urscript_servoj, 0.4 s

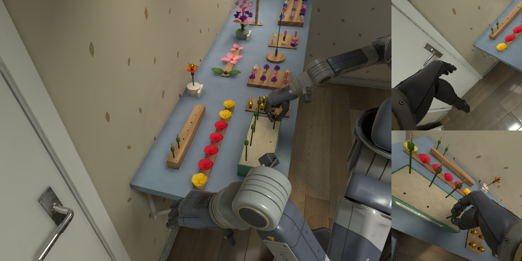R joints 74 62 -111 124 29 -62 47, 401 -174 117, 0 0 -100, 97 25 0, 7, tips 14 35 125, 24 57 126, 6 57 125, -10 40 65, -22 39 58. L joints 90 52 -37 119 67 -111 -4, 334 421 303, 0 0 -100, -100 0 0, 96, tips 15 12 123, 21 -106 124, 4 -106 125, -13 -107 122, -28 -104 102. Torso joints 590. Base. Camera 148 676 872, 43 -59 -69, -84 -54 -6
servoj([1.2930, 1.0813, -1.9451, 2.1563, 0.5094, -1.0856, 0.8238]) # right
rq_move(236) # right
set_thumb([0.014, 0.035, 0.125]) # right
set_index([0.024, 0.057, 0.126]) # right
set_middle([0.006, 0.057, 0.125]) # right
set_ring([-0.010, 0.040, 0.065]) # right
set_little([-0.022, 0.039, 0.058]) # right
servoj([1.5730, 0.9001, -0.6407, 2.0693, 1.1655, -1.9419, -0.0695]) # left
rq_move(0) # left
set_thumb([0.015, 0.012, 0.123]) # left
set_index([0.021, -0.106, 0.124]) # left
set_middle([0.004, -0.106, 0.125]) # left
set_ring([-0.013, -0.107, 0.122]) # left
set_little([-0.028, -0.104, 0.102]) # left
set_torso([0.590])
set_base([0.000, 0.000, 0.0000])

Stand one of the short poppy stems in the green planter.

servoj([1.2974, 1.0725, -1.9588, 2.1481, 0.4942, -1.0768, 0.8236]) # right
rq_move(227) # right
set_thumb([0.014, 0.033, 0.125]) # right
set_index([0.024, 0.059, 0.126]) # right
set_middle([0.006, 0.060, 0.125]) # right
set_ring([-0.010, 0.041, 0.065]) # right
set_little([-0.021, 0.039, 0.058]) # right
